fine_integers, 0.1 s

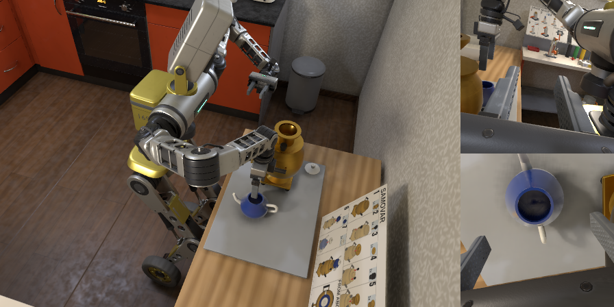R 369 -99 181, 0 0 -100, -9 100 0, 110. L 230 231 277, 1 -99 12, -100 -1 0, 40. Base. Camera 550 -925 1202, -23 65 -73, 93 38 5
36928,-9858,18068,-1483,31362,48,11000,22957,23134,27696,11261,-11131,12676,3975,0,0,0

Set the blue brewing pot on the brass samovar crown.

36805,-10191,14412,-1551,31363,-10,11000,22944,23142,27672,11253,-11129,12675,3975,-12,-2,2
